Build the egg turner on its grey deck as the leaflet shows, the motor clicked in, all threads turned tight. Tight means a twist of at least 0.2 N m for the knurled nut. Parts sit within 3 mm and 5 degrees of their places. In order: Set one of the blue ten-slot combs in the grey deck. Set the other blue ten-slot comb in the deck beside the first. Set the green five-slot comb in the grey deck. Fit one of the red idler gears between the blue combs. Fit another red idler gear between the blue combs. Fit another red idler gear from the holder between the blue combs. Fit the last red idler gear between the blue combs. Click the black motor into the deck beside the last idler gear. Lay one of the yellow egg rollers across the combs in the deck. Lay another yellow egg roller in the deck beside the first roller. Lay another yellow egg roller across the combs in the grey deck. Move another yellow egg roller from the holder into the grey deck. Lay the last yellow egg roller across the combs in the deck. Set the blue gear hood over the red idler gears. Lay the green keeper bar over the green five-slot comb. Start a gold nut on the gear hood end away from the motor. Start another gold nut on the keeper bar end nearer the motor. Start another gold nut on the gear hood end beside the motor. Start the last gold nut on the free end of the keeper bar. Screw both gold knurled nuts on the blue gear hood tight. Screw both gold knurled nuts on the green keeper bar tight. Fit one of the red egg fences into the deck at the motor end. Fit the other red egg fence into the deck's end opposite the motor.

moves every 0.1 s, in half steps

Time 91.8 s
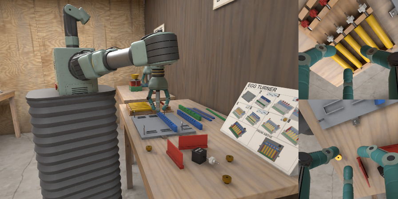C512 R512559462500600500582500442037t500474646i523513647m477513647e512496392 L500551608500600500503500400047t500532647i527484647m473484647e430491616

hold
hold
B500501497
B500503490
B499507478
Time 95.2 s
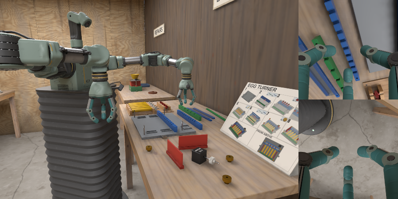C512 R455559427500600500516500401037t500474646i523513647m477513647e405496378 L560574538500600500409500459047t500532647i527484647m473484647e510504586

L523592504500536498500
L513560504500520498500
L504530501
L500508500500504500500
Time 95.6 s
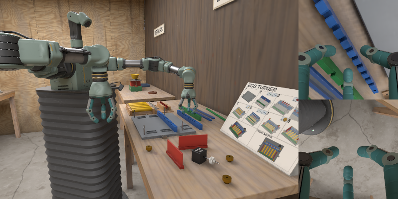C512 R455559427500600500516500401037t500474646i523513647m477513647e405496378 L563586538500600500403500475047t500532647i527484647m473484647e511511583

hold
hold
hold
L498512502
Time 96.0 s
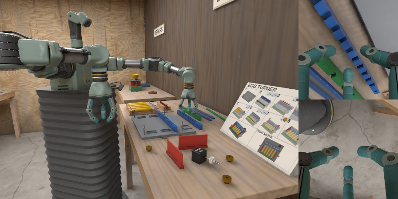C512 R455559427500600500516500401037t500474646i523513647m477513647e405496378 L564586538500600500403500475047t500532647i527484647m473484647e511511582

L500526502
L500538502
L498542500
L498538500
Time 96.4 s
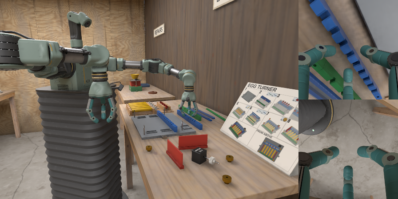C512 R455559427500600500516500401037t500474646i523513647m477513647e405496378 L564591538500600500403500475047t500532647i527484647m473484647e511515581

L498528500
L498518500
hold
hold
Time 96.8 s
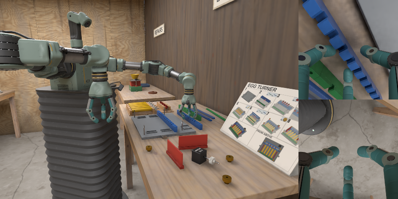C512 R455559427500600500516500401037t500474646i523513647m477513647e405496378 L564595538500600500403500475047t500532647i527484647m473484647e510517580

hold
hold
Lt500490502i493505501m507505501
hold
Lt500489501i492505500m508505500
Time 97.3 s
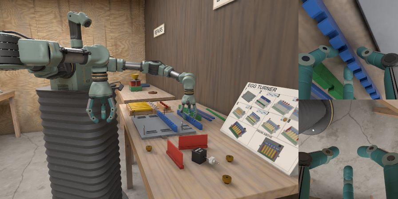C512 R455559427500600500516500401037t500474646i523513647m477513647e405496378 L564595538500600500403500475034t500524649i522487648m478487648e510517580

Lt500488498i493504499m507504499
Lt500491498
Lt500493498
Lt500491497i496503499m504503499
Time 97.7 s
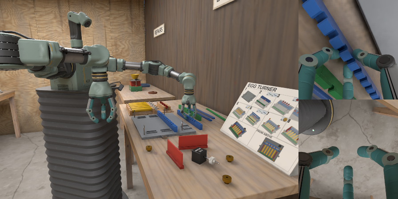C512 R455559427500600500516500401037t500474646i523513647m477513647e405496378 L564595538500600500403500475024t500517648i518488647m482488647e510517580

Lt500488495i494505498m506505498
Lt500485494i493507497m507507497
Lt500484493i492509496m508510496
Lt500483492i492512495m508512495
Lt500483491i492514494m508514494
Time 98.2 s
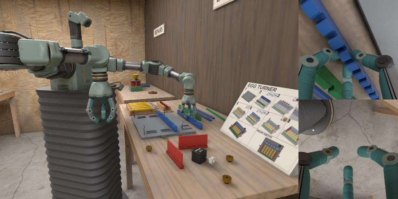C512 R455559427500600500516500401037t500474646i523513647m477513647e405496378 L564595538500600500403500475021t500515648i517488647m483488647e510517580

hold
hold
L496486501
L496476501
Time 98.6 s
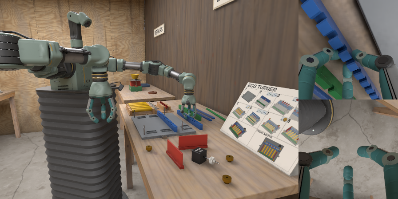C512 R455559427500600500516500401037t500474646i523513647m477513647e405496378 L564595538500600500403500475021t500515648i517489647m483489647e510517580

L498460502498494500500
L498452502498484500500
L498442500500466500500
L496438501500450500500
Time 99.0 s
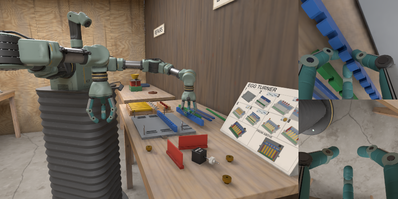C512 R455559427500600500516500401037t500474646i523513647m477513647e405496378 L564589538500600499405500468021t500515648i517489647m483489647e511513582

L496434501500438500500
L494434501500432500500
L494434499500430500500
L494438499500432500500
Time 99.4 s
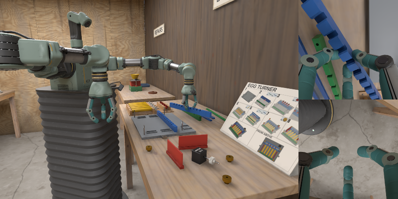C512 R455559427500600500516500401037t500474646i523513647m477513647e405496378 L563578538500600500423500437021t500515648i517489647m483489647e510507584

L496454499500450500500
hold
hold
hold
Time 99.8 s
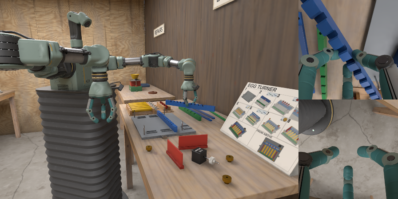C512 R455559427500600500516500401037t500474646i523513647m477513647e405496378 L563573538500600500438500421021t500515648i517489647m483489647e510504584

hold
L494476499500476500500
L491456497500452500500
L485438497500432500500
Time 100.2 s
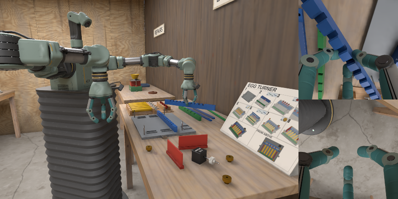C512 R455559427500600500516500401037t500474646i523513647m477513647e405496378 L563571538500600500446500416021t500515648i517489647m483489647e510503584

L479434494500426500500
L470440489500424500500
L461448485500422500500e495480515
L452456480500422500500e495490517
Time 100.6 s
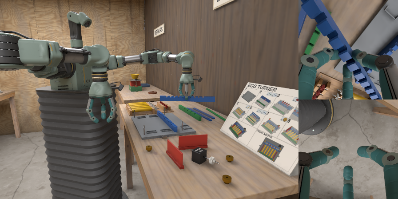C512 R455559427500600500516500401037t500474646i523513647m477513647e405496378 L559561536500600500485500401021t500515648i517489647m483489647e509498586

L447460477500422500500
L445462477500422500500
L443464478500422500500
L443464478500422500500
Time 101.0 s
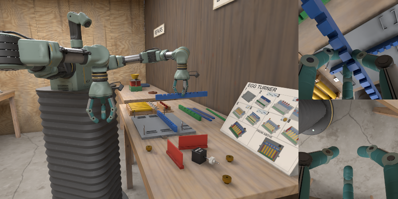C512 R455559427500600500516500401037t500474646i523513647m477513647e405496378 L550555532500600500529500404021t500515648i517489647m483489647e509497589

L443466476500422500500
L443468476500422500500
L443476476500422500500
L450498481500422500500
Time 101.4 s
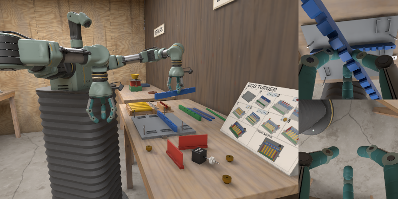C512 R455559427500600500516500401037t500474646i523513647m477513647e405496378 L541550528501600500566500425021t500515648i517489647m483489647e508495590

L459524485500422500500
L470548489500422500500
L481560493500424500500
L487564496500424500500
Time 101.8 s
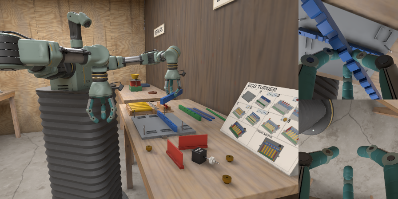C512 R455559427500600500516500401037t500474646i523513647m477513647e405496378 L536556526500600501592500460021t500515648i517489647m483489647e509501590

L492564499500424500500
L494564501500422500500
L496566501498424500500
L496568501498436500500
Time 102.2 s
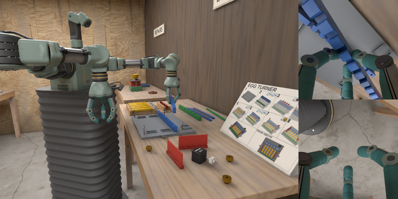C512 R455559427500600500516500401037t500474646i523513647m477513647e405496378 L535567526500600501600500502021t500515648i517489647m483489647e509511591

L496566501500450500500e496562499
L496548501500470500500
hold
L498508500500494498500
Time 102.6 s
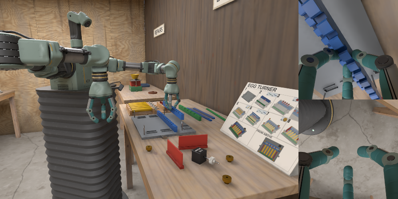C512 R455559427500600500516500401037t500474646i523513647m477513647e405496378 L535576526499600500597500524021t500515648i517489647m483489647e509519590

hold
hold
hold
L498502500
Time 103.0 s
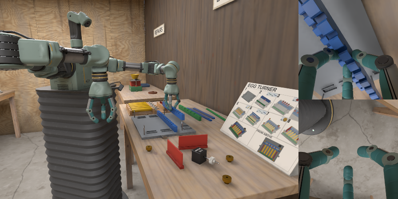C512 R455559427500600500516500401037t500474646i523513647m477513647e405496378 L535576525500600500597500525021t500515648i517489647m483489647e509519590

L500508500
L500510500
L500510500
L498508500
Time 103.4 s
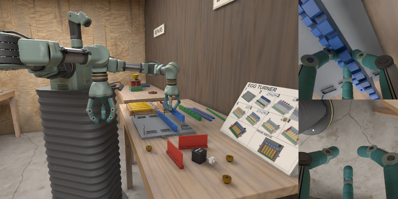C512 R455559427500600500516500401037t500474646i523513647m477513647e405496378 L535578525500600500597500524021t500515648i517489647m483489647e509520590

L498508500
L498508502
L498508502
hold
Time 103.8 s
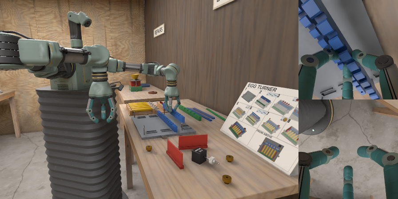C512 R455559427500600500516500401037t500474646i523513647m477513647e405496378 L535580525500600500597500524021t500515648i517489647m483489647e508521590

hold
hold
hold
L498512500
L498526500
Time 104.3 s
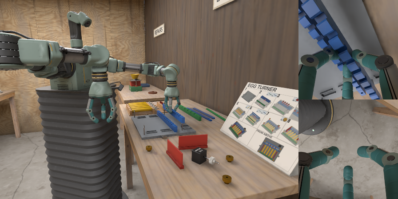C512 R455559427500600500516500401037t500474646i523513647m477513647e405496378 L535580525500600500597500524021t500515648i517489647m483489647e508521590

L498538500
L498542500
L498542500500500498500
L496542501
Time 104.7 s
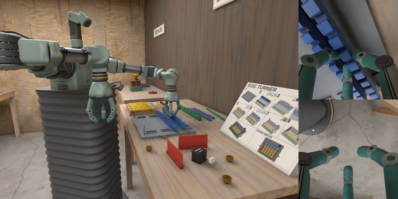C512 R455559427500600500516500401037t500474646i523513647m477513647e405496378 L535588525500600500597500525021t500515648i517489647m483489647e508526590

L498532500
L498520502
hold
hold
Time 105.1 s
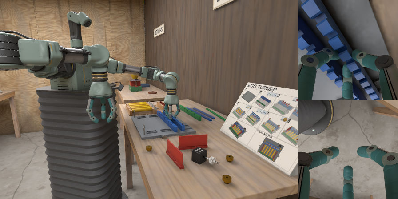C512 R455559427500600500516500401037t500474646i523513647m477513647e405496378 L535592525501600500597499525021t500515648i517489647m483489647e507528590

hold
L498498500
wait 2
Lt500499500i500501500m500501500
Lt500499500i499500500m500500501
Lt500501500i501499500m499499500
Lt500502499i502499499m498499499
Lt500503499i504499499m496499499
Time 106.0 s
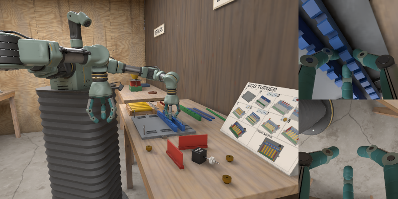C512 R455559427500600500516500401037t500474646i523513647m477513647e405496378 L535592525501600500597499525025t500518648i518487647m482487647e507528590

Lt500510499i508497500m492497500
Lt500509499i507498500m493498500
Lt500506499i503499500m497500500
Li499501500m501501500
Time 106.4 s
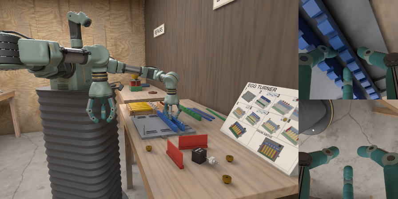C512 R455559427500600500516500401037t500474646i523513647m477513647e405496378 L535592525501600500597499525040t500527647i524485647m476485647e507528590

Li498502500
Lt500499500m502501500
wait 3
L498482502t500504500i503498500m497498500
L501464504t500506500i505497500m495497500
